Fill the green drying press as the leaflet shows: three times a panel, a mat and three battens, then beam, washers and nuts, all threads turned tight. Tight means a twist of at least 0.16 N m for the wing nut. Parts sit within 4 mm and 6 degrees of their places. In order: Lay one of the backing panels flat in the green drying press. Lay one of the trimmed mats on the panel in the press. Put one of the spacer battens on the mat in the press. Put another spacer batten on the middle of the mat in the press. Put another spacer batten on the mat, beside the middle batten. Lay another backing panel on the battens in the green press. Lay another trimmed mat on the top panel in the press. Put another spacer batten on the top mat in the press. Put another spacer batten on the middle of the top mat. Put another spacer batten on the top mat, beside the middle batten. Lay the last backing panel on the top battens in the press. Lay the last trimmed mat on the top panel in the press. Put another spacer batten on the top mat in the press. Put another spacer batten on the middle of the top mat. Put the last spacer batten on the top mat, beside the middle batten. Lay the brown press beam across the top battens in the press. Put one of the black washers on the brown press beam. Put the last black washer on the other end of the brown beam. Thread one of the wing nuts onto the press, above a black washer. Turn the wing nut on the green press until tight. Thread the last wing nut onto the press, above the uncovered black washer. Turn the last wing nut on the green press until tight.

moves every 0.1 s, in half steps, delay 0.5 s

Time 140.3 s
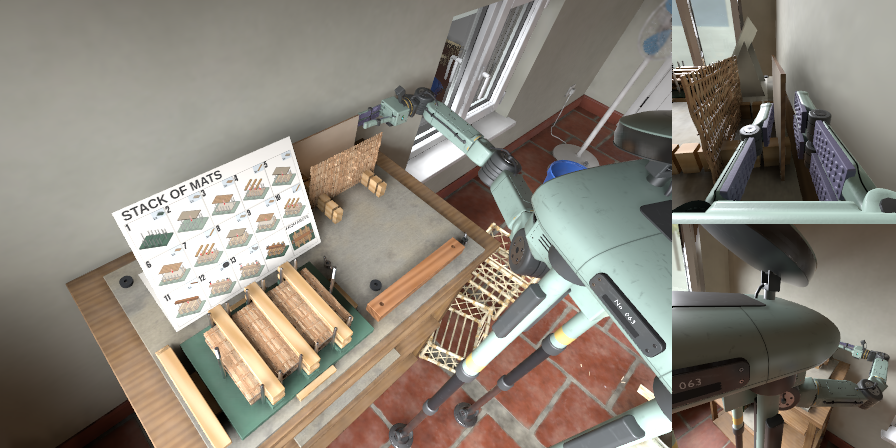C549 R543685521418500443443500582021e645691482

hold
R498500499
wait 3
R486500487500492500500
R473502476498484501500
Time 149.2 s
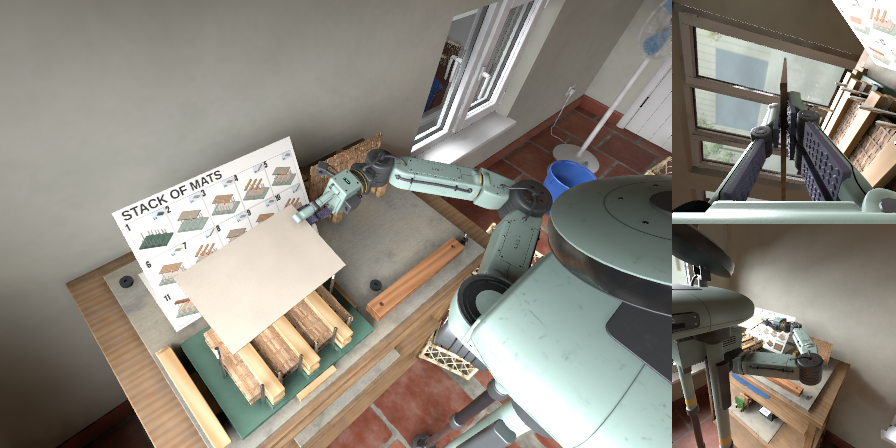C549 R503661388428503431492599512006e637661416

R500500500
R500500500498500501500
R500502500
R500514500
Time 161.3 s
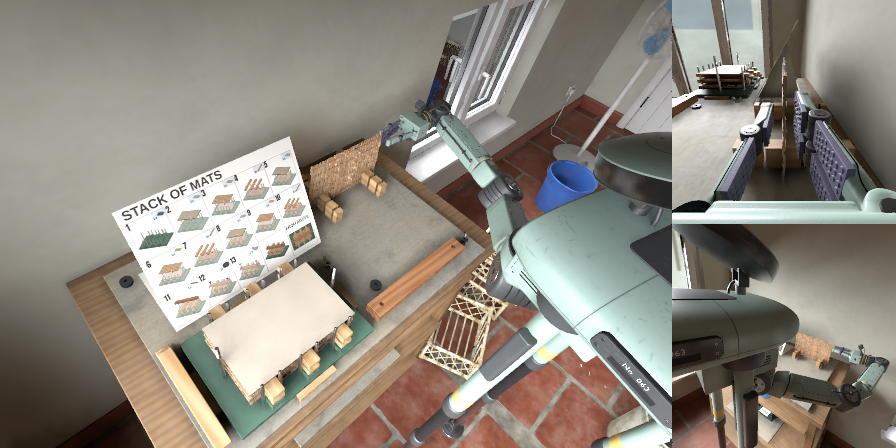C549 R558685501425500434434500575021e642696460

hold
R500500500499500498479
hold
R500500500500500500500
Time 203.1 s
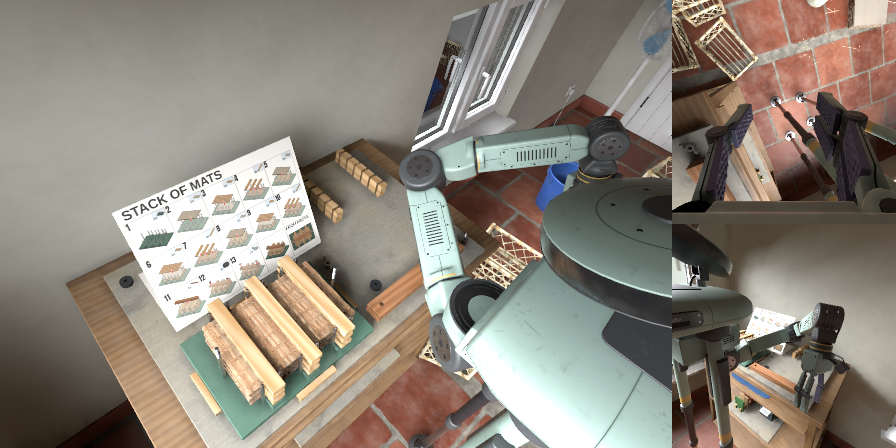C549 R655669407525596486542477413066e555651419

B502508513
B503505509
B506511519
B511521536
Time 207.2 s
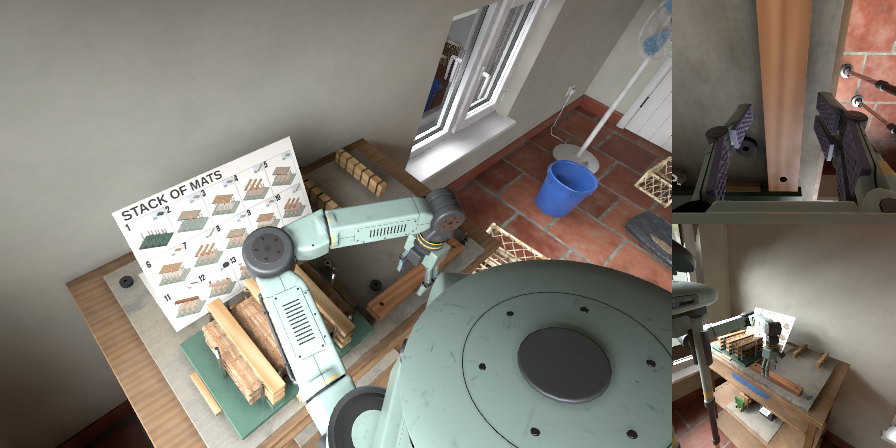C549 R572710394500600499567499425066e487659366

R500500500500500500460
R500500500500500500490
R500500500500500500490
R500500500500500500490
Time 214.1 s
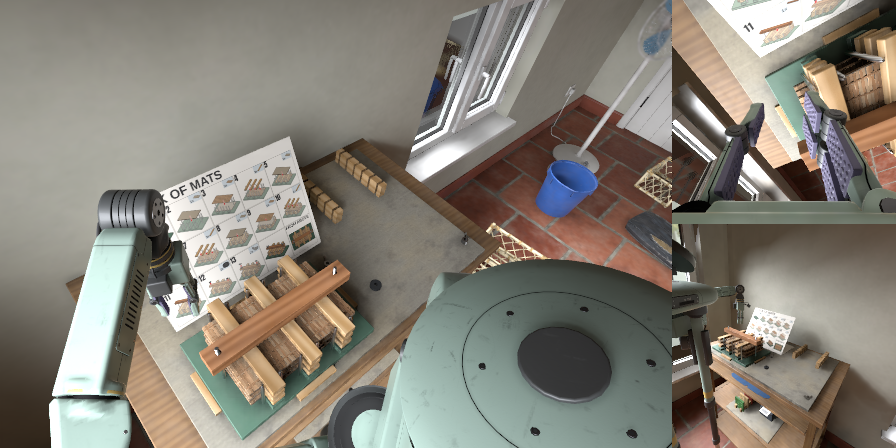C549 R437676348510599498590492543042e454636264

R438540544497438497500
R447540550497436497500
R455538556498436499500
R465536560495436497500
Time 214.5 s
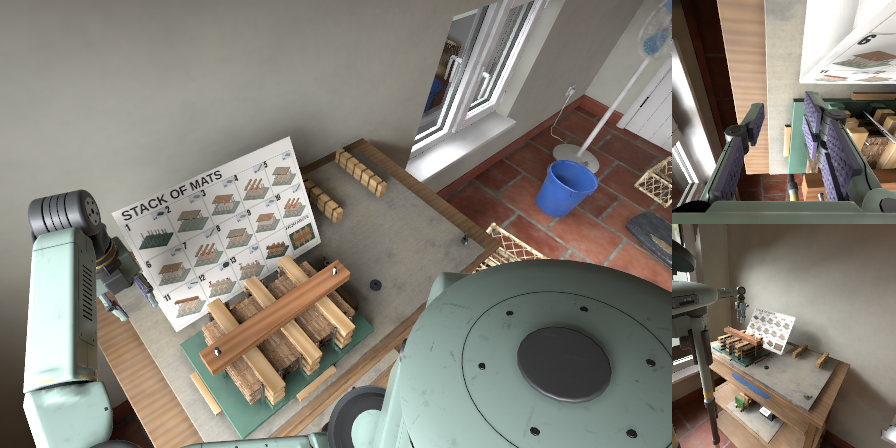C549 R420681351513599499563492577042e451637273

R471536566495436497500
R479534568497436497500
R484536569497436497500
R490538567497440497500
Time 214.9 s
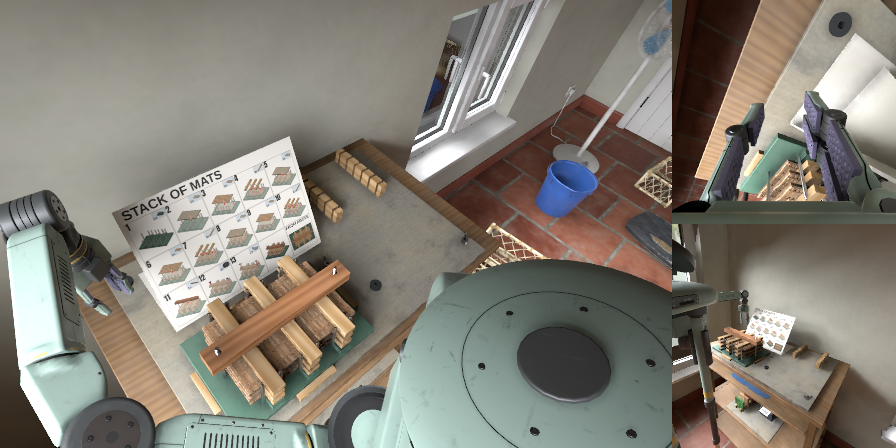C549 R406690360516599504520493598042e447642286

R494540560497450497500
R498540544498464499500
R501536527499478498500
R501522512
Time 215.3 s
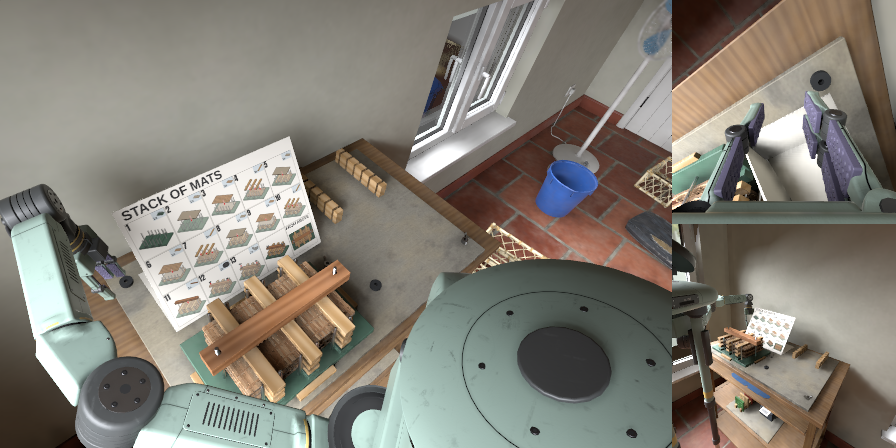C549 R400698375516598508466498594042e446647300

R501506504
R501498502501500502500
hold
R500500500
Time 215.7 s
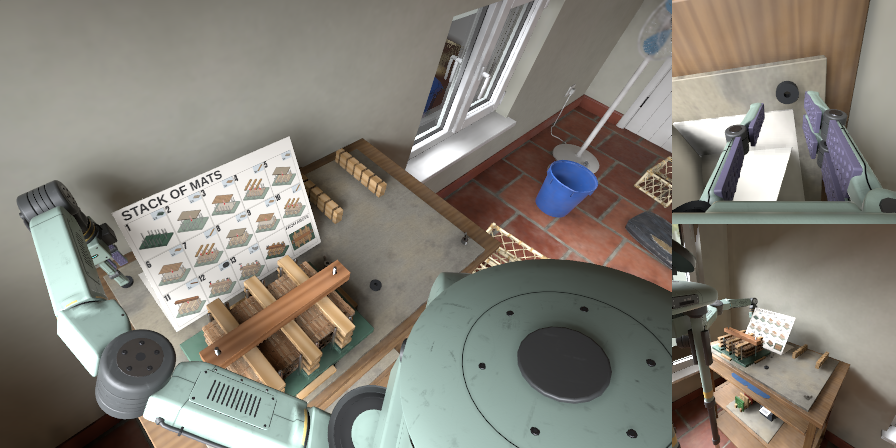C549 R399706385516598511441501580042e446651308

R499502498
R498512492
R494524487
R497528490
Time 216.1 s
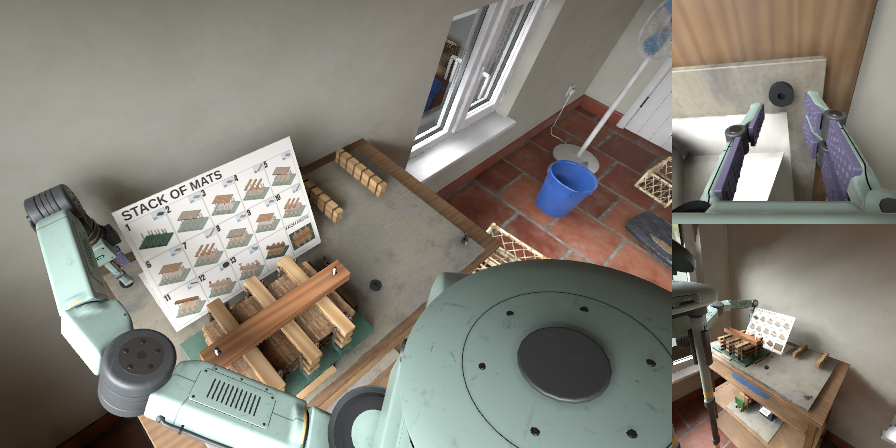C549 R399707385515598511440500580042e446651308

R501526498
R502516501
R502506501500500500460
R500500500500500500460
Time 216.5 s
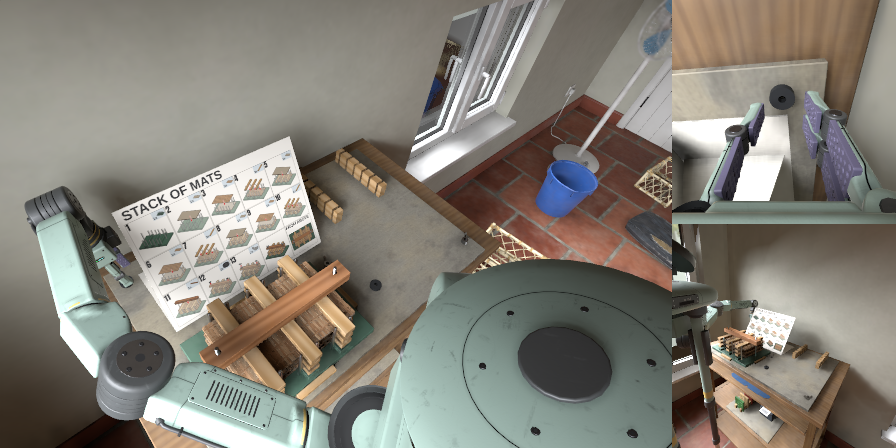C549 R398710384515598511440500580042e445652306

R500498500500500500460
hold
hold
R500500500
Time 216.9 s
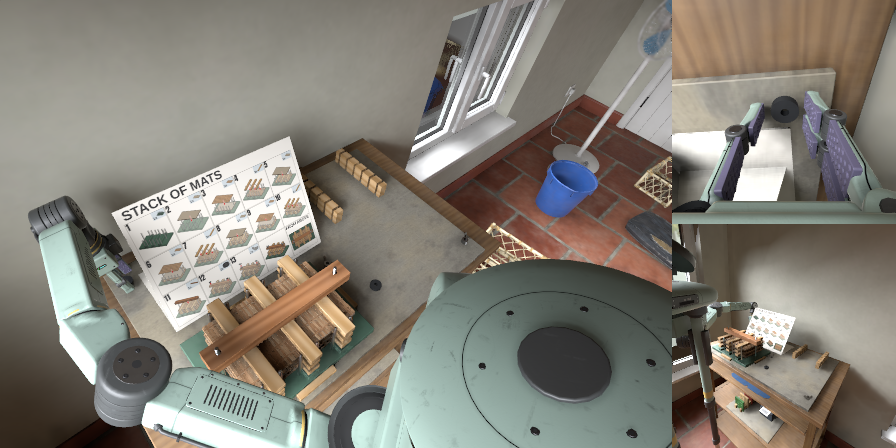C549 R399713384515598512440500580040e445654305

hold
hold
R500496500
R495476497
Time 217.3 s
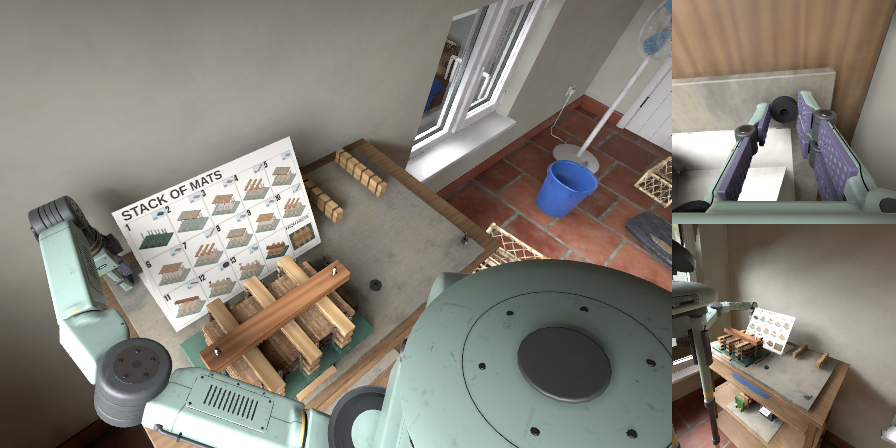C549 R399713384515598512440500580028e445654305

R494456493
R500456485499498496500
R508462475498496494500
R520456451496496495500
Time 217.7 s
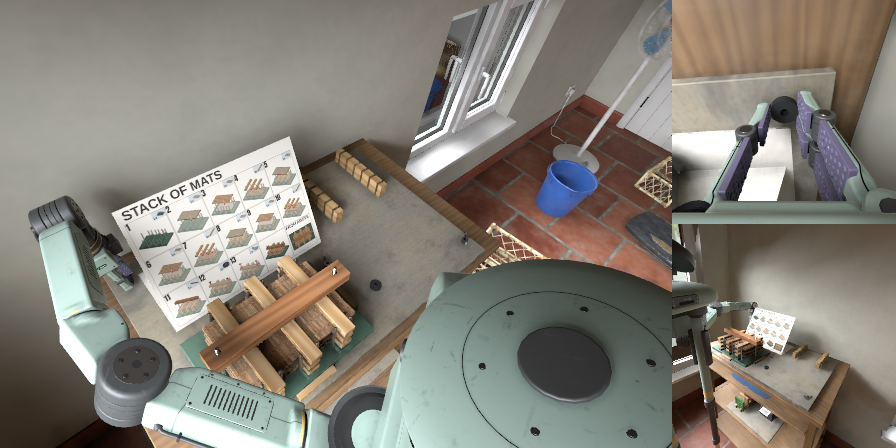C549 R399713384515598511440500580027e445654305

R537446430496494495500
R548440420496492495500
R560440423496494495500e513464405
R569444429497496497500e513482405
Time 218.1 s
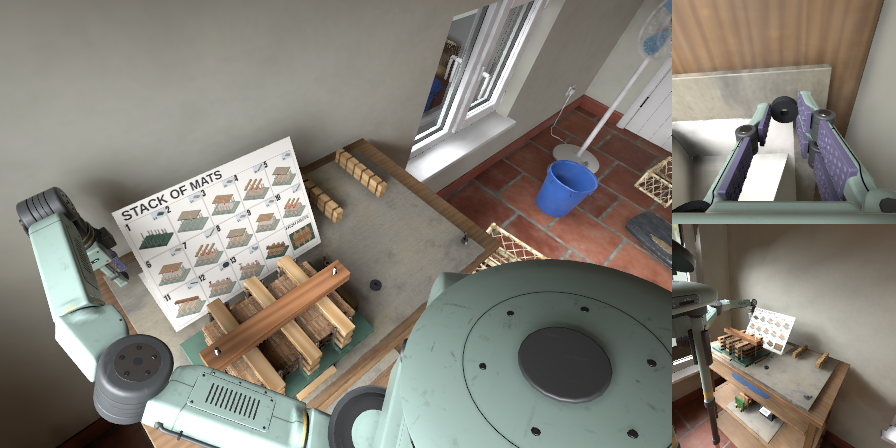C549 R399704381517598511439502579027e446650304

R577448433498496499500e515494405
R583450440e515502413
R588452444499498498500e522496421
R591458448e529488425
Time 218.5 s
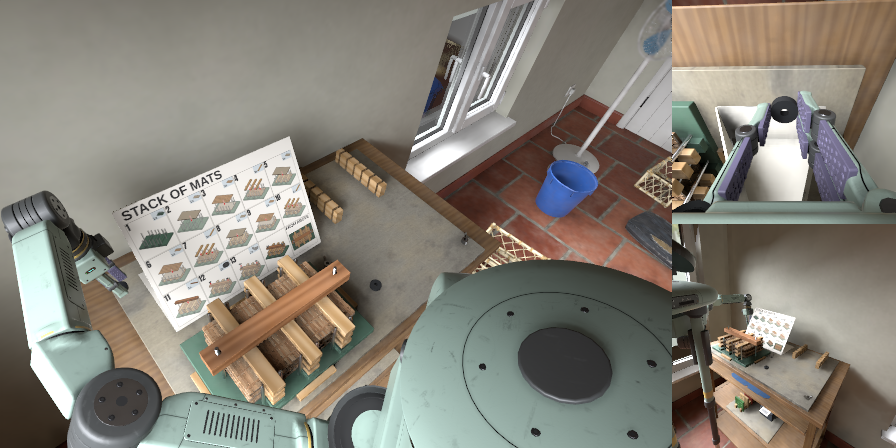C549 R408692365519598510435505576027e448640285

R596458450500500500500e524502431
R599456452502500501500e526502437
R595456453e533492441
R595456455502500499500e539482446
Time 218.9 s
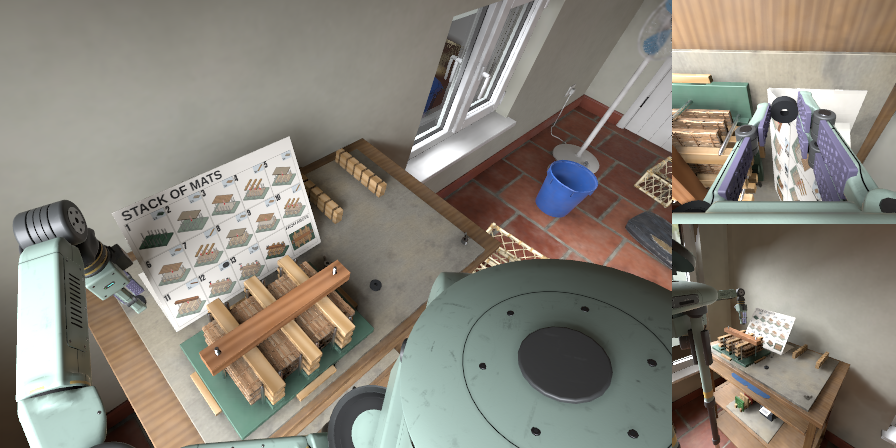C549 R429680350518598510433505574027e452639265

R596456457501500502500e542480449
R582468460501502502500
R571480466
R550498478
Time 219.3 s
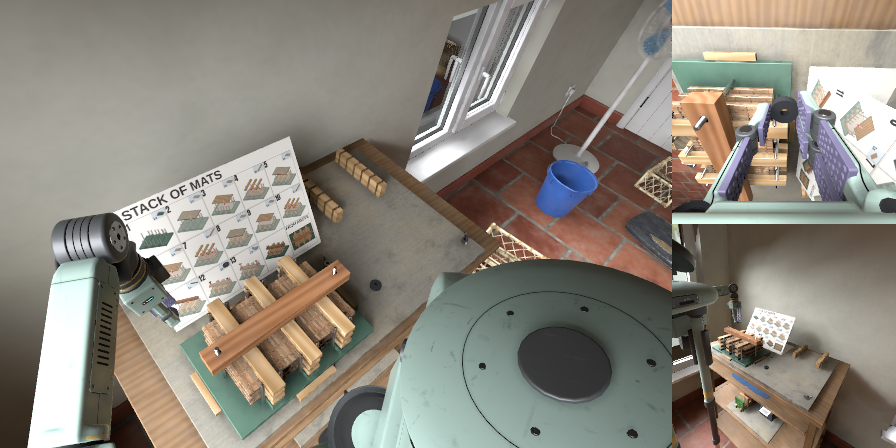C549 R449670340516598512433502574027e459637250

R528512488
R513514496502500499500
R504506499502500499500
hold
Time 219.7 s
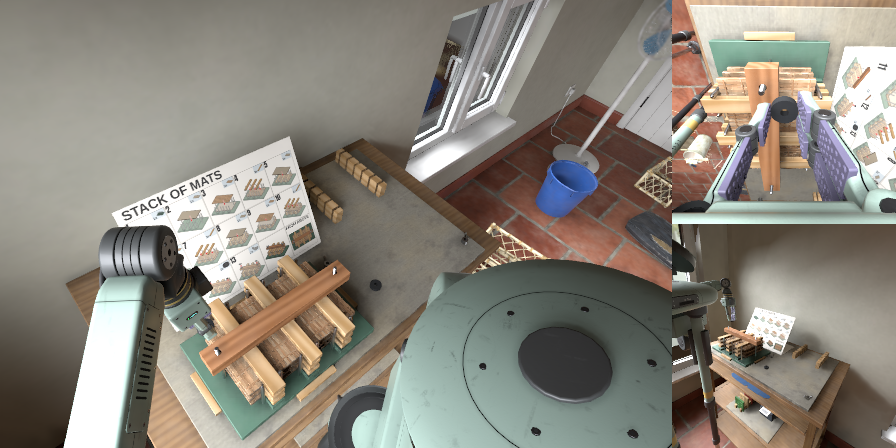C549 R465665333514598512433500575027e468634240

hold
R490516493
R483528484499500502500
R486530487
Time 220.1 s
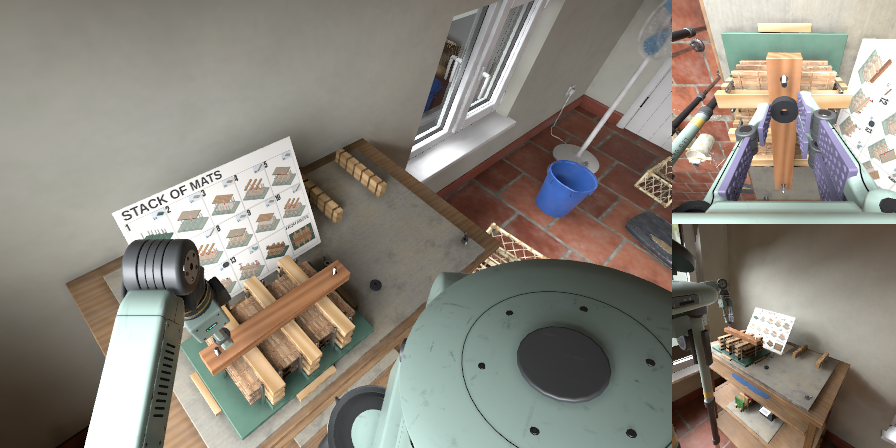C549 R469667331514598513433500575027e469635238

R494526493
R498522499
R498522499
R500522500
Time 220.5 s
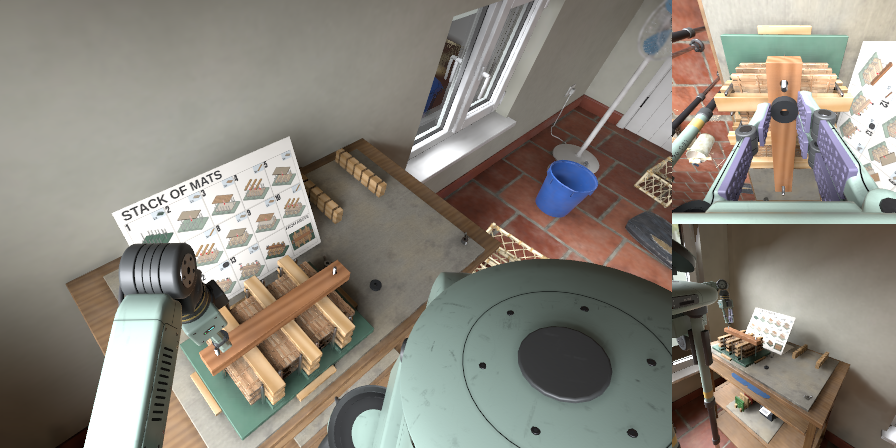C549 R467670330514598512433500575027e469637236

R500520500
R500512500
hold
hold
